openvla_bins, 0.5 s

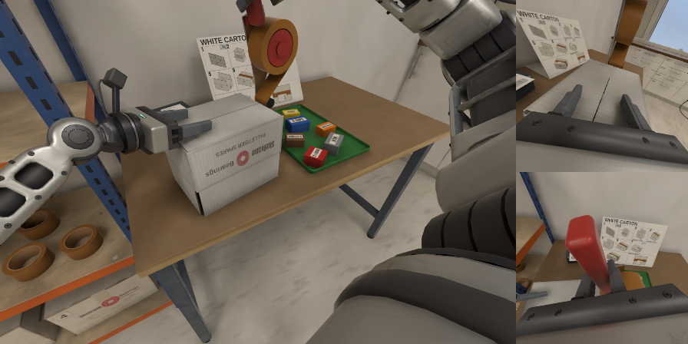R -18 -330 421, -40 -16 90, 75 -62 23, 22. L -138 -112 469, 63 -33 71, 77 42 -48, 70. Base. Head -38 41. Camera 426, 0 -75 -66

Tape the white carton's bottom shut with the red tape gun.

81 162 109 163 157 94 0 128 128 128 128 128 128 162 128 128 128 128 128
